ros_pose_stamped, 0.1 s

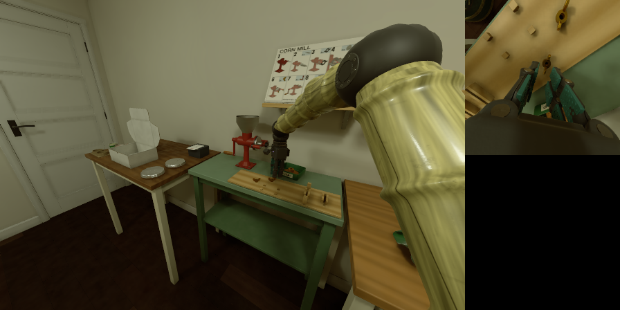R 879 -163 912, 0 0 -100, 99 13 0, 23. Camera 143 7 1284, 93 7 -36, 8 -100 0
pose: {position: {x: 0.8787, y: -0.1628, z: 0.9123}, orientation: {x: 0.658, y: 0.753, z: 0.001, w: 0.001}}
gripper: {position: 0.0235}

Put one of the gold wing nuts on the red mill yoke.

pose: {position: {x: 0.8792, y: -0.1551, z: 0.9070}, orientation: {x: 0.655, y: 0.756, z: 0.001, w: 0.001}}
